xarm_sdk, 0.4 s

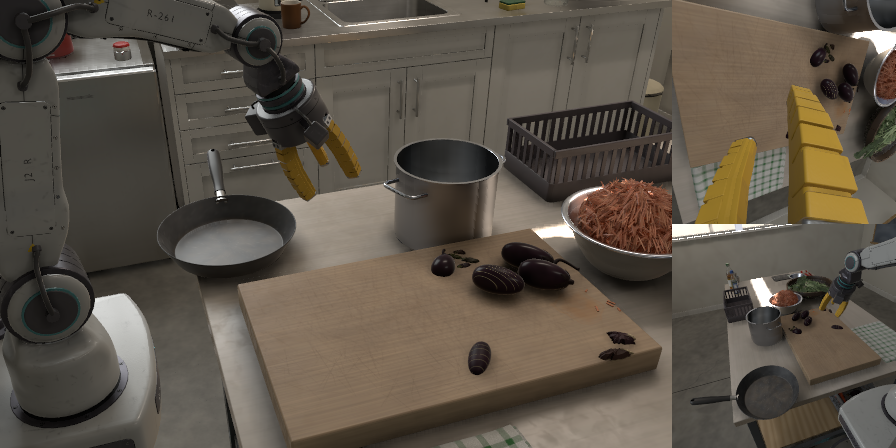R 460 86 311, 43 9 -90, 83 35 43, 59. Camera 199 -782 763, 26 82 -51, 95 -31 -1
arm.set_servo_cartesian([460.1, 86.2, 311.0, 154.5, 4.3, 110.8])
arm.set_gripper_position(500)

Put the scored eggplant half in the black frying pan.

arm.set_servo_cartesian([500.3, 59.2, 288.5, 137.6, -8.0, 88.8])
arm.set_gripper_position(492)
